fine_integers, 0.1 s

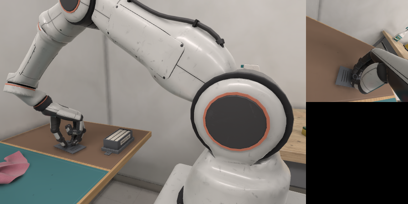R 689 -198 849, 0 0 -100, -36 -93 0, 14, tips 21 46 176, 34 82 178, 9 81 178, -14 57 90, -30 57 81. Base. Camera 73 283 1190, 41 -88 -23, -91 -42 0
68889,-19796,84894,30840,-5823,34,1388,2114,4649,17614,3384,8224,17816,855,8110,17780,-1430,5674,8977,-3018,5674,8095,0,0,0

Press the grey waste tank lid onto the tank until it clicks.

68895,-19821,85597,30840,-5823,35,40,2325,6544,17054,3177,7210,17507,788,7342,17414,-1430,5724,8573,-2919,5738,7871,6,-1,0
